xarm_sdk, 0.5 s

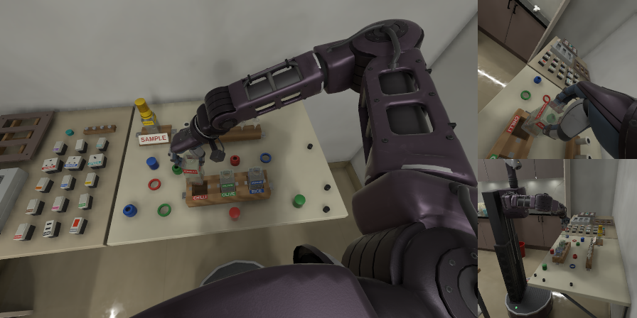R 420 6 210, 0 -1 -100, 37 93 -1, 38, tips 13 14 104, 20 64 105, 5 64 105, -8 35 47, -18 35 43. Base. Head -19 58. Camera 117 -23 663, 51 -17 -84, -32 -95 0
arm.set_servo_cartesian([420.5, 5.9, 210.3, -179.6, -0.1, 158.3])
arm.set_gripper_position(399)
arm.move_thumb(13.0, 13.5, 104.5)
arm.move_index(19.7, 63.9, 105.0)
arm.move_middle(5.4, 64.0, 104.7)
arm.move_ring(-8.0, 35.4, 47.2)
arm.move_little(-18.2, 34.6, 43.0)
base.move(0.0, 0.0, 0.0)
head.move(-18.6, 57.5)

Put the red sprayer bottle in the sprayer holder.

arm.set_servo_cartesian([419.0, 8.4, 150.9, -179.9, -0.3, 168.0])
arm.set_gripper_position(246)
arm.move_thumb(15.8, 48.4, 92.8)
arm.move_index(18.0, 45.0, 100.1)
arm.move_middle(4.7, 46.3, 98.7)
arm.move_ring(-8.1, 35.1, 47.4)
arm.move_little(-17.9, 34.6, 43.0)
head.move(-18.5, 57.6)
